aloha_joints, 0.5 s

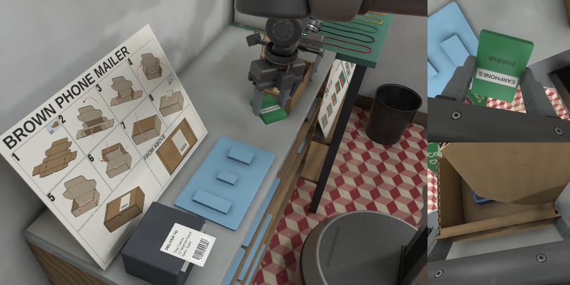R joints 63 40 -97 98 -30 5 50, 474 -94 875, 2 73 -69, 100 -3 0, 105. L joints 95 27 -114 116 -71 -8 137, 455 203 959, 4 4 -100, -65 -75 -6, 54. Torso joints 828. Base. Camera 281 895 1524, 29 -65 -70, -90 -43 2
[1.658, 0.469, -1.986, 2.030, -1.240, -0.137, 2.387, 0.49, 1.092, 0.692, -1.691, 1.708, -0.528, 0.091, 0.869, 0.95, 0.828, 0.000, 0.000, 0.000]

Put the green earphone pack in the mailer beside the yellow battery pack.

[1.654, 0.372, -1.992, 2.070, -1.216, -0.185, 2.128, 0.40, 1.087, 0.692, -1.691, 1.702, -0.523, 0.096, 0.863, 0.88, 0.830, 0.000, 0.000, 0.000]
